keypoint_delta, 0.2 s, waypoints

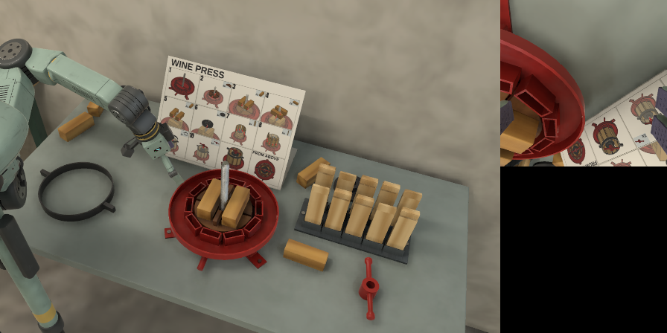R -151 933 893, 35 93 14, -37 0 93, 120. Base. Camera 1068, 4 72 69, 100 -6 0

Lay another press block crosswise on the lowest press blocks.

R421514558527503608387500484 B500500500
